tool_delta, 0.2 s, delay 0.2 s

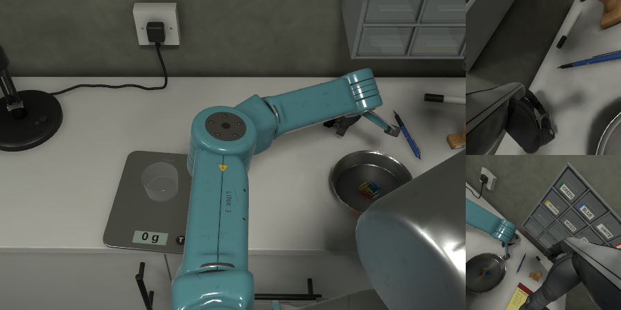R 346 518 534, 0 100 0, 2 0 100, 96, tips 15 -12 123, 21 106 124, 4 106 125. L 216 808 736, -18 98 6, -35 0 -94, 3, tips 18 -33 107, 18 -58 108, 6 -44 65. Camera 820, -1 78 63, 100 1 0

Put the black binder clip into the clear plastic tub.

R500500500t500500500i500500500 L505554433501505499497t501498498i501503499m500500500
